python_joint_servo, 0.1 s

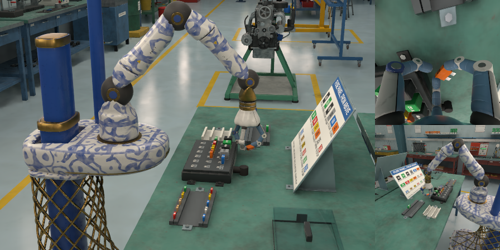R joints -3 34 8 106 -6 41 54, 510 72 23, 0 0 -100, 76 -65 0, 28, tips 0 -20 130, 22 10 131, -20 9 131. Torso joints 525. Base. Camera 630 -1707 705, -18 93 -32, 98 18 -1
arm.servo_j([-0.049, 0.589, 0.134, 1.845, -0.106, 0.712, 0.948])
arm.gripper.move(0.028)
arm.move_thumb(0.000, -0.020, 0.130)
arm.move_index(0.022, 0.010, 0.131)
arm.move_middle(-0.020, 0.009, 0.131)
torso.move(0.525)
base.move(0.000, 0.000, 0.000)

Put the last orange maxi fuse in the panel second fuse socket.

arm.servo_j([-0.053, 0.560, 0.131, 1.837, -0.095, 0.748, 0.966])
arm.gripper.move(0.013)
arm.move_thumb(0.000, -0.019, 0.130)
arm.move_index(0.015, 0.009, 0.128)
arm.move_middle(-0.014, 0.008, 0.128)
